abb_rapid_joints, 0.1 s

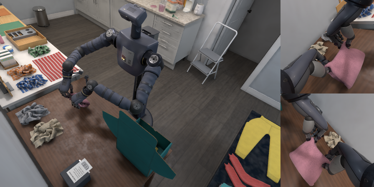R joints 47 40 -49 104 55 -69 21, 555 -124 118, -7 12 -99, 87 50 0, 5, tips 15 28 124, 21 49 125, 3 48 125, -13 47 122, -28 49 110. L joints 56 21 -64 99 40 -74 46, 549 -26 117, -6 -13 -99, -92 40 0, 3, tips 16 -36 125, 21 -53 127, 4 -54 125, -13 -49 122, -27 -49 109. Torso joints 703. Base. Camera 877 757 1057, -56 -43 -71, -69 72 11
T_ROB_R: MoveAbsJ [47.0,39.6,-48.7,104.0,55.3,-69.0,21.0], vmax, fine, tool0;
T_ROB_R: g_MoveTo 5.3;
T_ROB_R: Set_thumb [15.0,28.1,123.7];
T_ROB_R: Set_index [21.2,49.3,125.3];
T_ROB_R: Set_middle [3.4,47.6,125.5];
T_ROB_R: Set_ring [-12.5,47.3,122.0];
T_ROB_R: Set_little [-28.1,49.3,109.6];
T_ROB_L: MoveAbsJ [56.2,20.6,-63.9,99.2,39.6,-73.8,46.2], vmax, fine, tool0;
T_ROB_L: g_MoveTo 2.8;
T_ROB_L: Set_thumb [16.2,-35.8,125.1];
T_ROB_L: Set_index [21.5,-53.3,126.5];
T_ROB_L: Set_middle [4.3,-53.9,124.6];
T_ROB_L: Set_ring [-13.1,-48.9,122.4];
T_ROB_L: Set_little [-27.3,-48.9,109.3];
Set_torso [702.6];
Set_base [0.0,0.0,0.0];

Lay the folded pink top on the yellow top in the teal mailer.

T_ROB_R: MoveAbsJ [47.7,40.2,-48.1,107.4,55.6,-71.0,22.8], vmax, fine, tool0;
T_ROB_R: g_MoveTo 0.0;
T_ROB_R: Set_thumb [20.2,69.0,104.6];
T_ROB_R: Set_index [18.2,24.7,111.8];
T_ROB_R: Set_middle [5.3,35.5,118.3];
T_ROB_R: Set_ring [-12.5,47.5,121.9];
T_ROB_R: Set_little [-28.0,49.7,109.6];
T_ROB_L: MoveAbsJ [56.8,21.8,-63.3,103.3,39.4,-76.6,47.6], vmax, fine, tool0;
T_ROB_L: g_MoveTo 0.0;
T_ROB_L: Set_thumb [21.5,-80.3,99.7];
T_ROB_L: Set_index [18.2,-25.4,112.9];
T_ROB_L: Set_middle [5.0,-44.1,119.9];
T_ROB_L: Set_ring [-12.4,-47.9,121.5];
T_ROB_L: Set_little [-28.0,-48.8,109.2];
